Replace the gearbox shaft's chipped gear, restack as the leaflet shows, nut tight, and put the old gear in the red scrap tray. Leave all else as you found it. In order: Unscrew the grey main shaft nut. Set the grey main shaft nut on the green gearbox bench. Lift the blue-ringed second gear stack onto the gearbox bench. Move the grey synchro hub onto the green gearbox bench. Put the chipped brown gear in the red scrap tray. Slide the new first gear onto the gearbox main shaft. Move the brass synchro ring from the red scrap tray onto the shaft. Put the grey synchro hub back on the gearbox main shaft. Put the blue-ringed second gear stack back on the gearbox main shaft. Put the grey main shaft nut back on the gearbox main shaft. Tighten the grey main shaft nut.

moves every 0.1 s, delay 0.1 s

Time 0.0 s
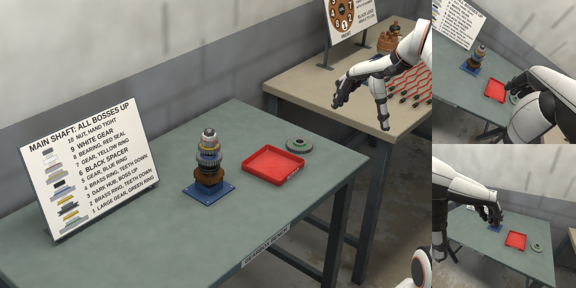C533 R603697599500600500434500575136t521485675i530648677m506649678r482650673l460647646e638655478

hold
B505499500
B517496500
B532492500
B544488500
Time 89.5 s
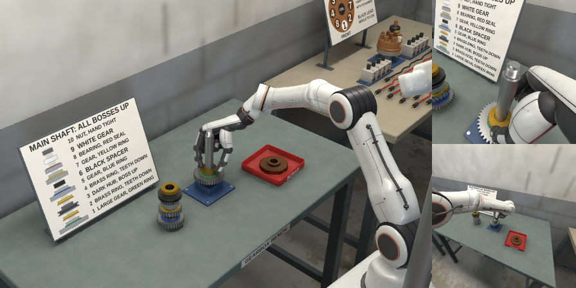C533 R498774645480591463412500547029t521530677i521597678m509564589r486561580l469559572e591680576

Rt500498500i500501500
Rt500498500i500502500
R500499499t500497500i500502500
R500494499t500492500i500511500m500499506r500497504l501498504
R501487499500501500500t500488500i500518500m500499508r500496505l500498504
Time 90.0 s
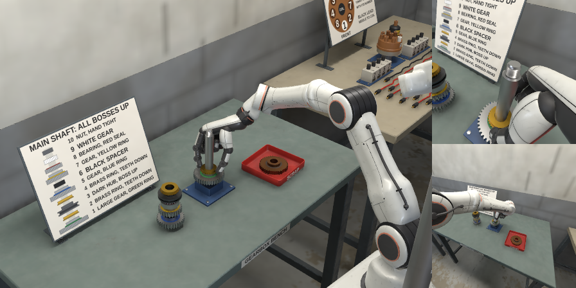C533 R498773645480591462411500546036t521525677i521602678m509563590r486560580l469559573e591680576

R501478500t500485500i500519500m500499508r500497509l501498508
R501470500t500488500i500514500m500500509r500499505l501499506
R500461500t500493500m500500508r500500504
R501455499m500499507r500500503l500500502
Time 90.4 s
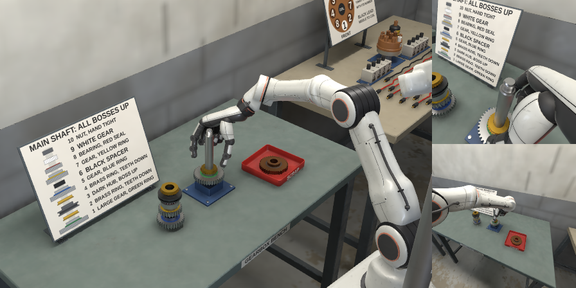C533 R498762645480591463412500547061t521510677i521622678m509562602r486557589l470556581e593676573

R501452499r500500503l500500503
R501454499r500500503
R500462499r500500503
R499469497l501499501
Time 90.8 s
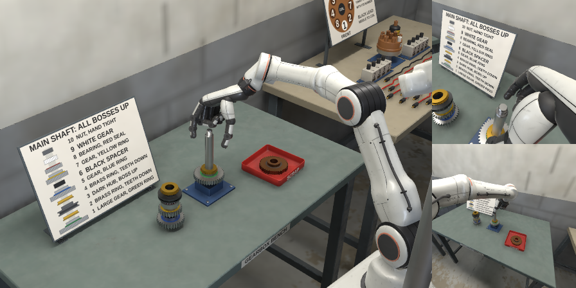C533 R498743645480591463412500548062t521509677i521623678m509561605r486557592l469556584e595673570

R496477492500498500500
R491482486
R485489477500497500500
R481495469500496500500
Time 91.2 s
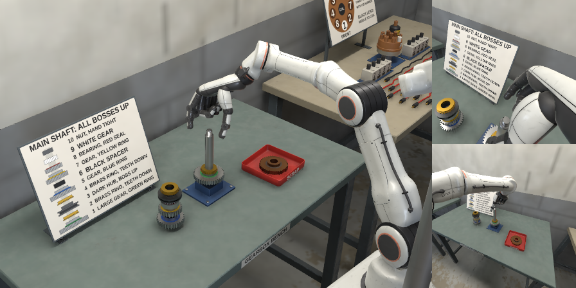C533 R494735639481591463411500545062t521509677i521623678m509561605r486557593l470555584e594672567

R476500461500495500500
R473506457499494500500
R471512455499494500500
R472516457500495501500
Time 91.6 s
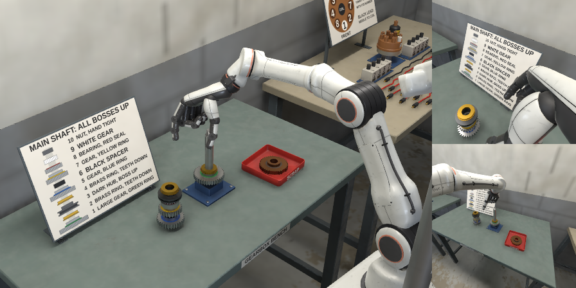C533 R482738622485591461407501537062t521509677i521623678m509561605r486557593l470555584e591669560

R474520458500495501500
R477524462500495500500
R481527469500496500500
R486526477500498501500
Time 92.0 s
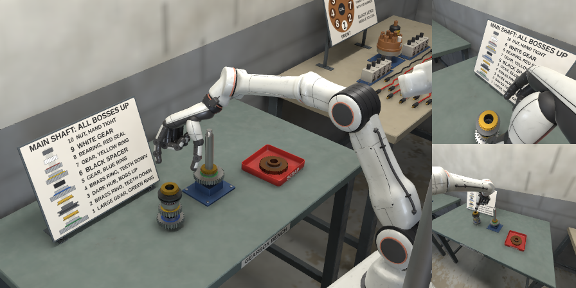C533 R472748605488591460405501530061t521509677i521623678m509561605r486557593l470555584e586670557

R493521487500499501500
R498515494
R501508498
R501502500
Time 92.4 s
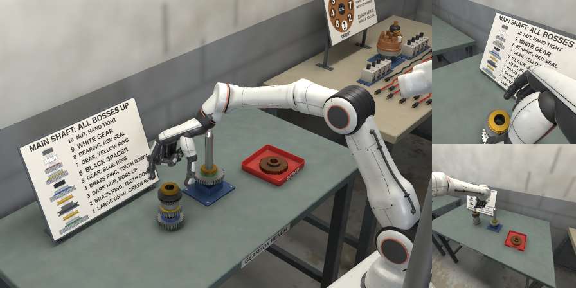C533 R469756601488591460404500529061t521509677i521623678m509561605r486557593l470555584e584671556

hold
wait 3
R502504500
R502510500
R501517500
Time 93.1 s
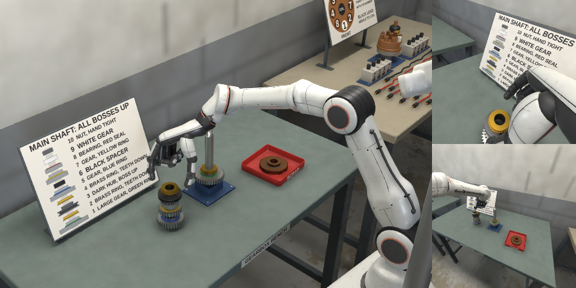C533 R470757602488591460404500529062t521509677i521623678m509561605r486557593l470555584e584671557

R501520500
R502518500
R502513500
R502511500
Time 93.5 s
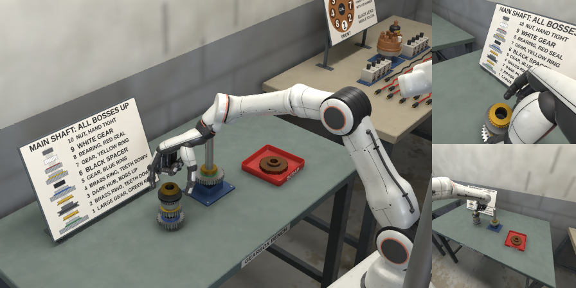C533 R470765602488591460404500529062t521509677i521623678m509561605r486557593l470555584e582673558

R501509500
hold
R501500499
hold
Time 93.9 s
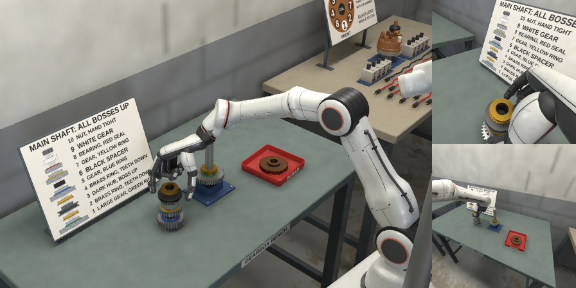C533 R469769602488591460404500530062t521509677i521623678m509561605r486557593l470555584e582673559

hold
Rt500502500i500497500
Rt500508500i500491500
Rt500512500i500487500
Rt500511500i500488500
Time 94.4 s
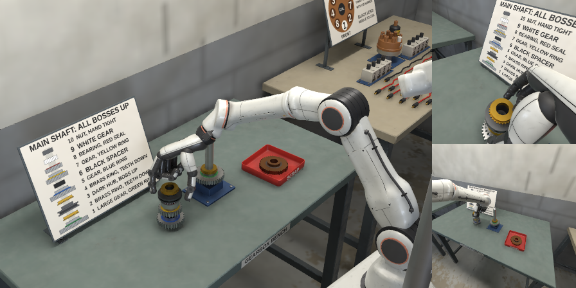C533 R469769602488591460404500530054t521513677i521617678m509561605r486557593l470555584e582673559

Rt500510500i500488500
Rt500509500i500501500
Rt501502500i501495500
R502499500t501514498i502483498m500500497r500501497l500501497
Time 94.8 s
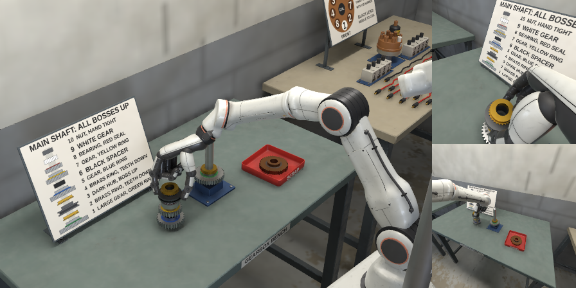C533 R469769602488591460404500530043t521523677i521612678m509561605r486557593l470555584e582673559

Rt502524495i503470494m500499495r500500496l501500496
Rt502529494i504468493r500500496l501501496
Rt502532493i504466492m500500495r500500496l501501496
Rm500500495r500500496l501501496
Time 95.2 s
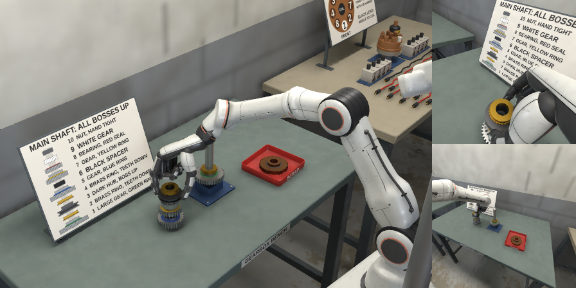C533 R469769602488591460404500530040t521523676i522608678m509560601r486557589l470556580e582673559

Rr500501496
R501496500t503532494m500500496r500501496l500501497
R501494500m500500496r499501496l500501497
R501490500
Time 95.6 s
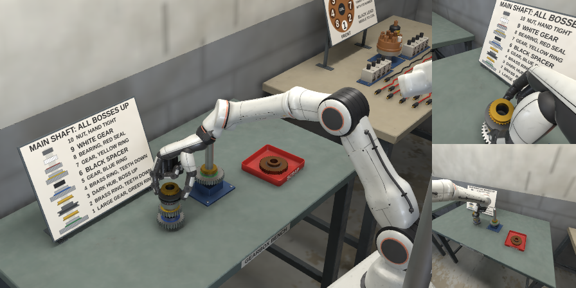C533 R470768602488591460404500530040t520523677i522608678m509561595r486558584l470557576e582673559

R501488500m500501496r499501497l500501497
R501490500
R502494500
Rm500502498r500502498l500501499
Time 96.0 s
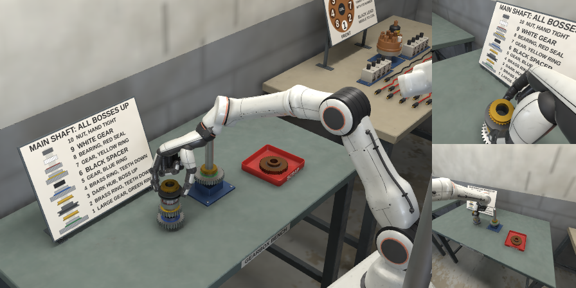C533 R469765602488591460404500530041t520523677i522608678m509562590r486559581l469559573e583672558

hold
R501496500
R501490500
R502482501
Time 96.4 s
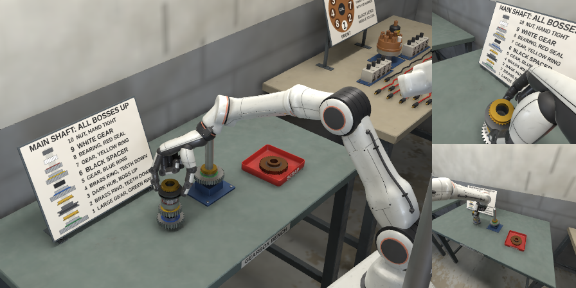C533 R469765602488591460404500530042t520523677i522608678m509564589r486560580l469560572e583672558

R505474504
R507467509500501500500
R512461516500502500500t504532493r500501499
R517459523499503500500
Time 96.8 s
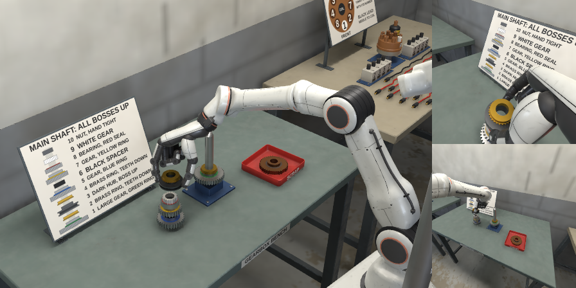C533 R471754604487591460405500531042t521523677i522608678m509564589r486560580l469560572e586670557

R521459529499503500500
R524462534500504500500
R526467536500504500500
R528470538500504500500
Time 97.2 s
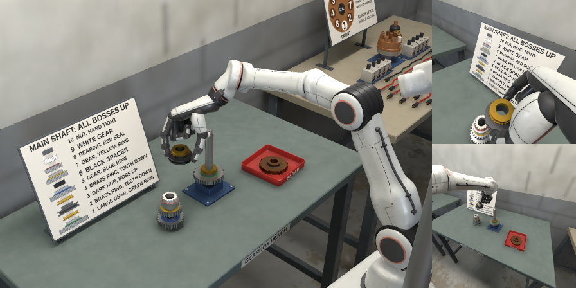C533 R480738617485591461407500536042t521523676i522608678m509564589r486561579l469560572e591669559

R529475540500505500500
R529480540500505500500
R526487536499504500500
R523493532500504500500
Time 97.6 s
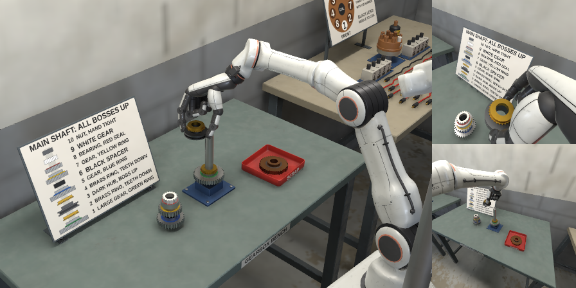C533 R491729635481591462410500543042t521523676i522608678m509564589r486561579l469560572e594671565

R518501524500503499500
R514506517500502499500
R508509510500501500500
R504509505
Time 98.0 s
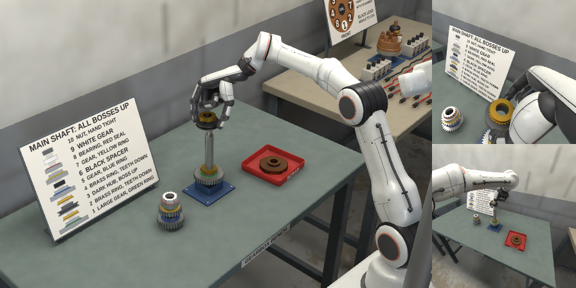C533 R498730645481591462411500546042t521523676i522608678m509564589r486561579l469560572e595673569

R502506501
hold
hold
hold
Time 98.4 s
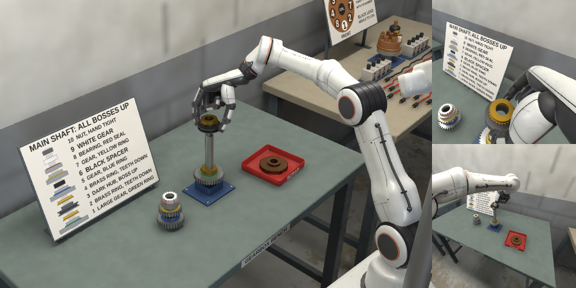C533 R499733645480590462412500547042t521523676i522608678m509564589r486561579l469560572e595673569

R501503499
R501509499
R501513499
R501513499
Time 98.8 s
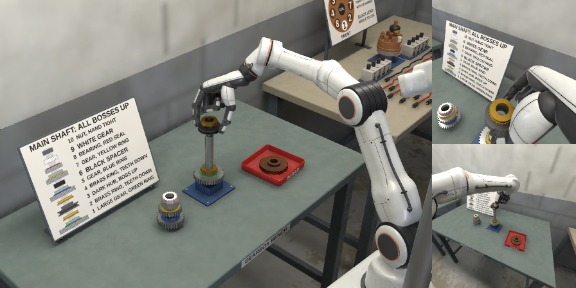C533 R499736645481591462411500547042t521523676i522608678m509564589r486561579l469560572e595673570

R501513499
R501513499t504532494
R501513499
R501512499
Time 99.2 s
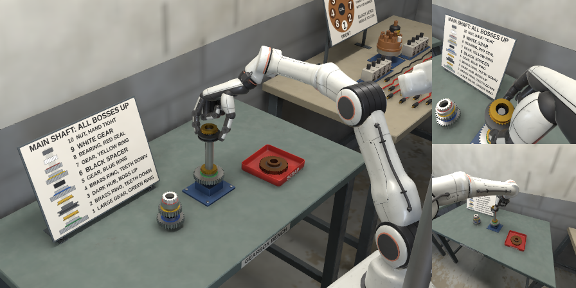C533 R499743645481591462411500546042t521523677i522608678m509564589r486561579l469560572e595674570

R501515499500501500500
R501518500
R501524499
R501530499
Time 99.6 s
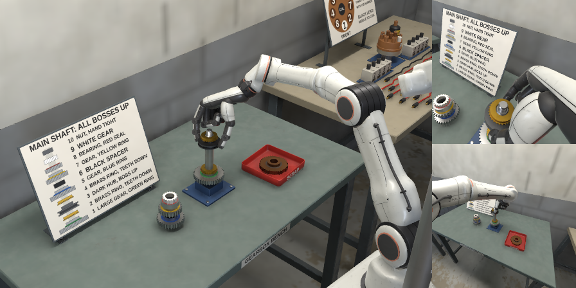C533 R499751645480591462412500547042t522523677i522608678m509564589r486561579l469560572e594675571

R501534499
R501532500
R502526499
R501518499
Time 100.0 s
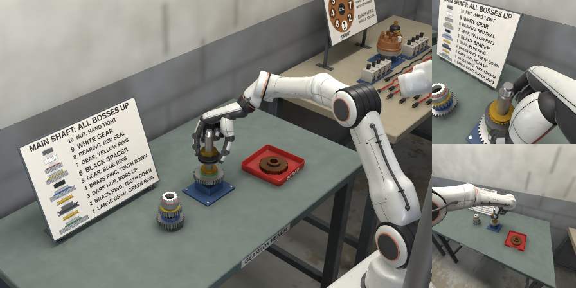C533 R499766645480590462412501547042t522523677i521608678m509564589r486561579l469560572e593678574

R501511499
R501507499
R501502499
hold
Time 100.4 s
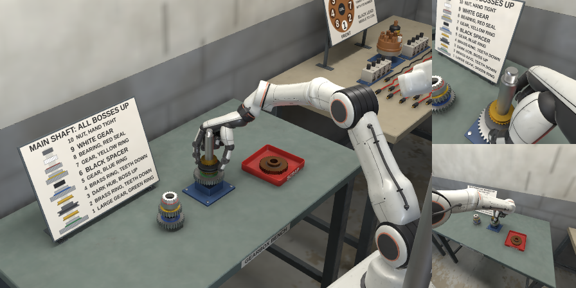C533 R499772645480590462412500547042t522523677i521608678m509564589r486561579l469560572e592679575

hold
R501499499t502525496i502475495
R501499499500499500500t501508499i501491499
Rt500499500i500501500
Rt500499500
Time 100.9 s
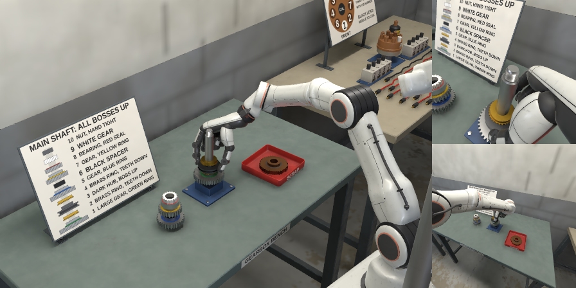C533 R499772645480591462411500546043t522522677i521609678m509564589r486561579l469560572e592679575

Rt500499500i500502500
R501498500t500498500i500502500
R501493500t500494500i500505500m500499503r500499502l500499502
R501487499500501500500t500489500i500511500m500499508
R501478499t500492500i500509500m500497510r500497509l501497507
